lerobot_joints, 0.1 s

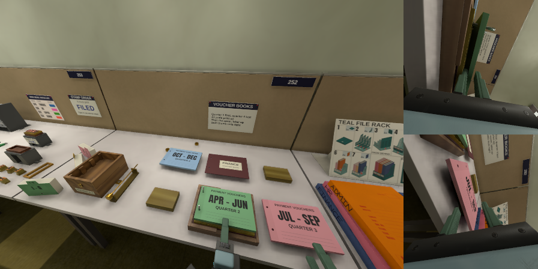R joints 65 67 -99 135 -51 -77 20, 419 -268 837, 98 3 -20, 20 0 98, 50. L joints 40 10 -72 106 -71 -75 -10, 447 -10 838, 100 0 -1, 1 0 100, 17. Torso joints 406. Base. Head 12 31. Camera 202 19 1335, 84 18 -52, 21 -98 0
{"right_j1.pos": 65.3, "right_j2.pos": 66.9, "right_j3.pos": -99.5, "right_j4.pos": 135.0, "right_j5.pos": -50.5, "right_j6.pos": -76.7, "right_j7.pos": 19.5, "right_grip.pos": 45, "left_j1.pos": 40.0, "left_j2.pos": 10.5, "left_j3.pos": -72.3, "left_j4.pos": 105.9, "left_j5.pos": -70.8, "left_j6.pos": -75.0, "left_j7.pos": -10.2, "left_grip.pos": 15, "t1.pos": 406.2, "forward.pos": 0.0, "left.pos": 0.0, "turn_left.pos": 0.0, "pan.pos": 12.0, "tilt.pos": 31.0}

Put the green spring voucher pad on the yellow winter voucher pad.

{"right_j1.pos": 65.4, "right_j2.pos": 67.0, "right_j3.pos": -99.5, "right_j4.pos": 135.1, "right_j5.pos": -50.5, "right_j6.pos": -76.7, "right_j7.pos": 19.5, "right_grip.pos": 45, "left_j1.pos": 39.8, "left_j2.pos": 8.8, "left_j3.pos": -73.9, "left_j4.pos": 105.3, "left_j5.pos": -71.7, "left_j6.pos": -76.6, "left_j7.pos": -10.6, "left_grip.pos": 15, "t1.pos": 405.8, "forward.pos": -0.1, "left.pos": 0.0, "turn_left.pos": 0.0, "pan.pos": 12.1, "tilt.pos": 30.9}
